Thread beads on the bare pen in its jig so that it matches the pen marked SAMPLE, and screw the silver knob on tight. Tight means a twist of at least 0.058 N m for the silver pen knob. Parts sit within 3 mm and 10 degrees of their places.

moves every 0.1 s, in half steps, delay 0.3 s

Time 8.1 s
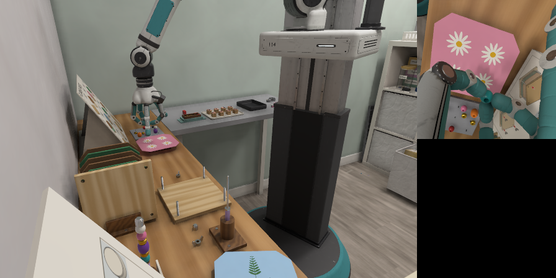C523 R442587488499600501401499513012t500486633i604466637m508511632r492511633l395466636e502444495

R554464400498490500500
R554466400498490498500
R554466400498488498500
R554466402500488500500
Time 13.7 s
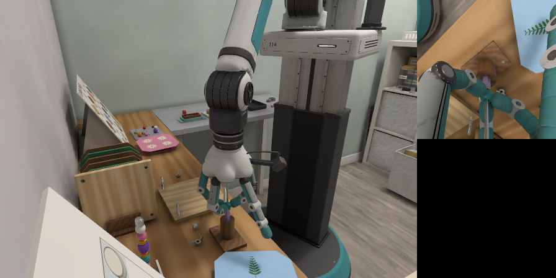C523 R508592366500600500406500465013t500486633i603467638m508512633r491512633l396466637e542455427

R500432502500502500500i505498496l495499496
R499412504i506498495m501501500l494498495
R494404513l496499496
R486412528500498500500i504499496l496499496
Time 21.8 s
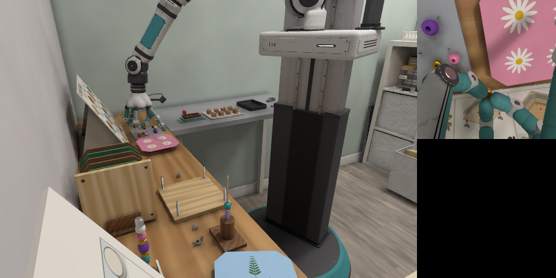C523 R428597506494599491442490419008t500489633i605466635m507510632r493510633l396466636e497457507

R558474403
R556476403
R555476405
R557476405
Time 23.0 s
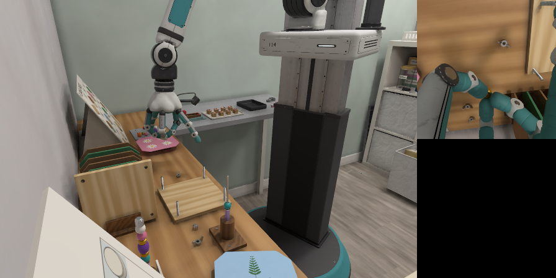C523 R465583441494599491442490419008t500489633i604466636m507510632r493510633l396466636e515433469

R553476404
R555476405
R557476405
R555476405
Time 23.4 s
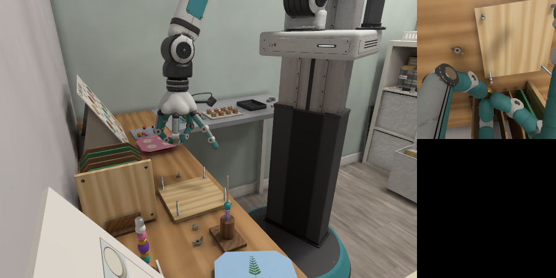C523 R478578419494599491442490419008t500489633i604466636m507510632r493510633l396466636e525429458

R555476407
R555476407
R555478407
R551480410
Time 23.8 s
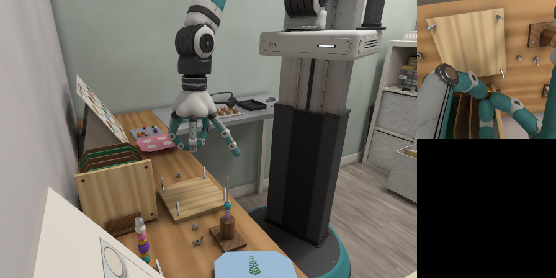C523 R490573397494599491442490419008t500489633i604466636m507510632r493510633l396466636e534429448

R545482419
R534490442
R521498466
R508500487
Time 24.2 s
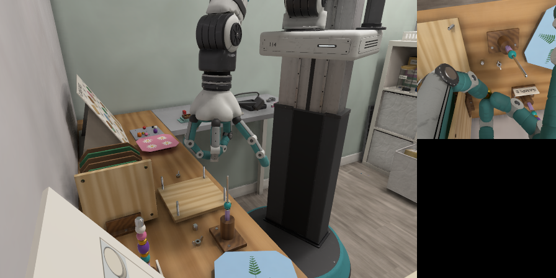C523 R502568375495599492442490419008t500489633i604466636m507510632r493510633l396466636e543431440

R502498498
R502498502498500500500
hold
hold
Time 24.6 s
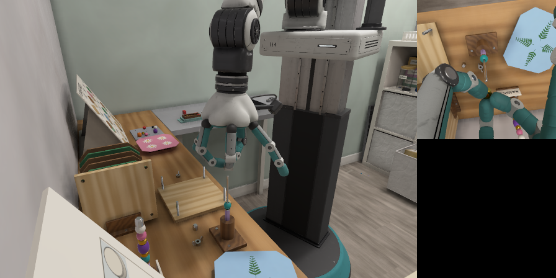C523 R508567366495599491442490419008t500489633i604466636m507510632r493510633l396466636e546434436

R499498504
Rt500503498i499500501m498499499r501499499
R497498506
R497498508
hold
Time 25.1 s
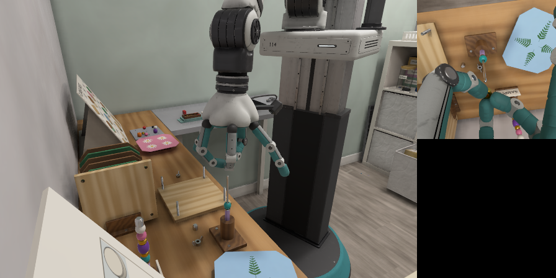C523 R508567366495599491442489419008t500489633i604466636m507510632r493510633l396466636e546434436

hold
R500500502
R502510500
R504518499
R504520501
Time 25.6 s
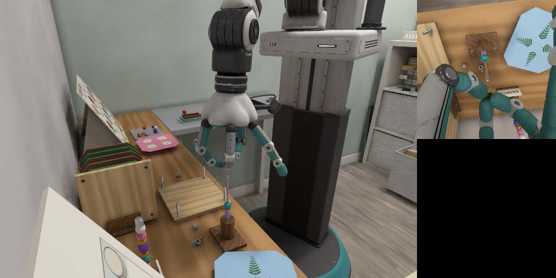C523 R507567366495599491442489419008t500489633i603466637m507510633r492510633l396466636e546433436

R502516502
R500520502
R499528504
R499544504
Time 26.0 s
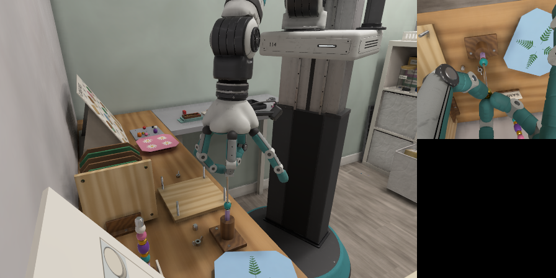C523 R508571366495599491442489419008t500489633i603466637m507510633r492510633l396466636e546436435

R500558502
R500556502
R500540502
R501518504
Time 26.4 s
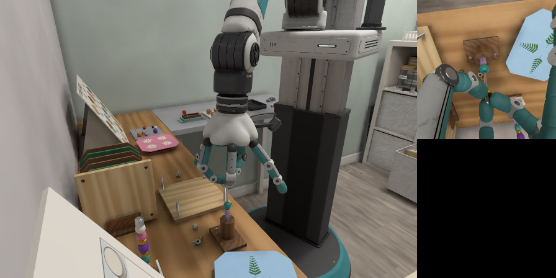C523 R508578366495599491442489419008t500489633i603466637m507510633r492510633l396466636e544441433

R501504504
hold
hold
hold
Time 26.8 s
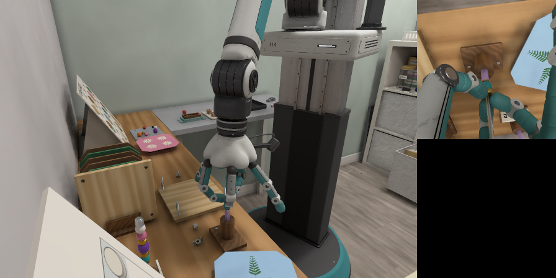C523 R508588366495599491442489419008t500489633i603466637m507510633r492510633l396466636e543447430

hold
R500498502
R500498500
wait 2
Rt500502498r502498498
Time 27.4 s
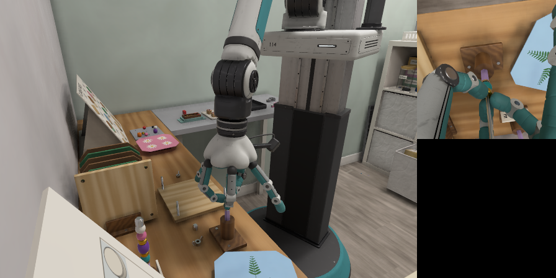C523 R508588366495599491442489419008t500489633i603466637m507510633r492510633l396466636e543447430

Rt500501499r502498499
Rm500499500r501499500
Rt500499500m500501500r500501500
R499498504500502500500r499501500
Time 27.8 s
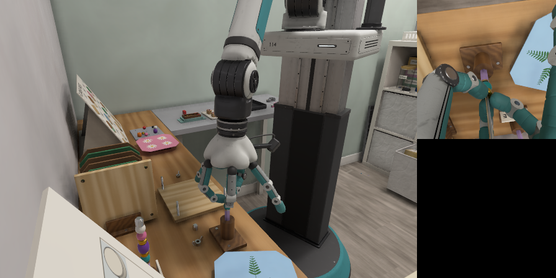C523 R508588366495599491442489419008t500489633i603466637m507510633r492510633l396466636e543448430

Rt500498500m501501500
Rt500495500i504499497m502503500r498503500l497499497
R502494502t500492500i507498495m504506500r496506500l494498495
R502478502i507498494m504505500r497505500l493498495
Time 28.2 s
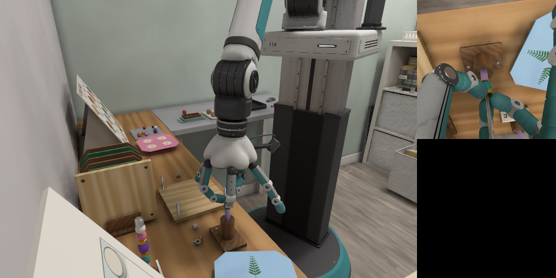C523 R508588366495599491441489420009t500488633i603466637m507511633r492511633l396466636e543448430

R500458502500498500500i506498495r498503500
R499430504m501501500l497499497
R497412510
R485426536i501500499
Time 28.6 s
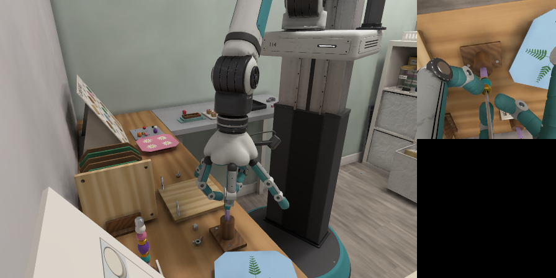C523 R508585365495599491442489420022t500481633i609464632m511515633r489515633l389464631e543446430

R473456567502502498500
R461486592
R455508605502502498500l499500500
R453518609i502499498
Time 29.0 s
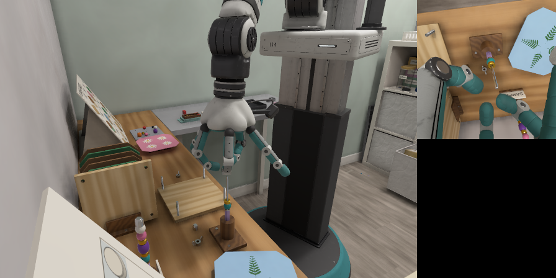C523 R506570371495599491442489419023t500480633i612464630m512516633r489516633l388464629e545434436

R455518609502502498500
R455516609
R455516609502502500500
R455518611502504500500
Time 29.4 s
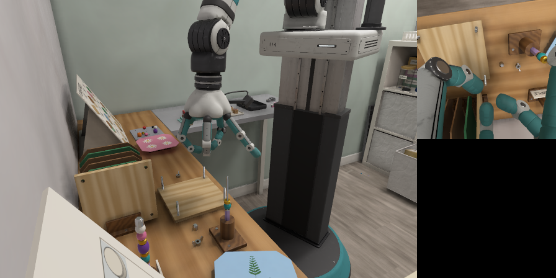C523 R496571394496600492441491420023t500480633i611464631m512516633r489516633l387463629e538428446

R453518611502504498500
R453516609
R455516609504502501500
R455518609504502501500
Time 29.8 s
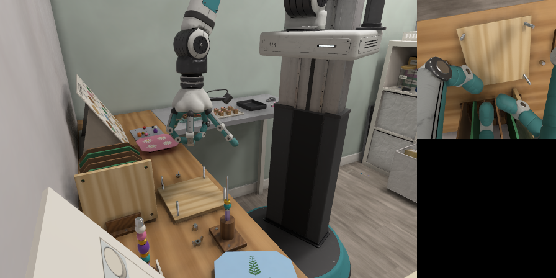C523 R486576418497600493439492421023t500480633i613463629m512516633r489516633l387463629e530426456

R457518609502502498500
R455518609502502498500
R455516609502502500500
R455516609504504501500
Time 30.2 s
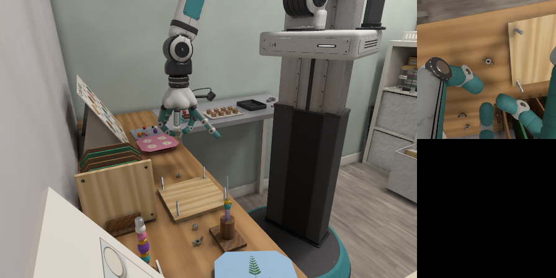C523 R475580442498600495438494422023t500480633i613463629m512516633r489516633l387463629e521427467

R455518609
R455518607502502500500
R457518607502502500500
R455516607504502501500
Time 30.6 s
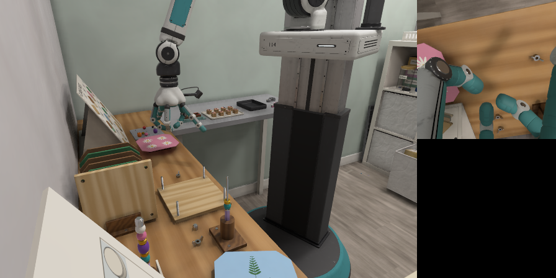C523 R465584466498600496436496423023t500480633i613463629m512516633r489516633l387463629e513431480

R455516607504502499500
R455516607
R455516607502504500500
R457516607504504501500
